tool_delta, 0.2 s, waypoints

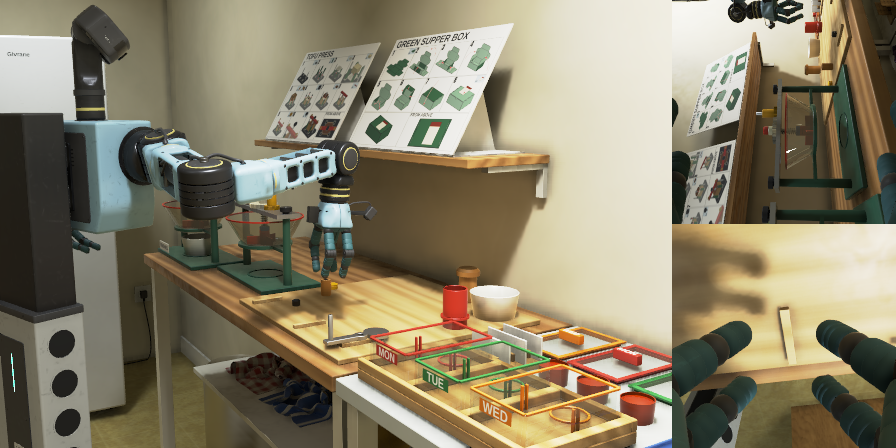R -17 322 1431, -8 100 -2, 36 1 -93, 34, tips 18 -25 131, 19 25 131, -19 25 131, -19 -25 131. L -637 292 1850, 88 -3 -48, 4 100 1, 112, tips 19 66 131, 19 -66 131, -19 -66 131, -19 66 131. Base. Camera 448, 0 16 99, 100 1 0

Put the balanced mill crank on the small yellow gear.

R496564523498505494499t500500500i500500500m500500500r500500500 L500500500500500500500 B500500500
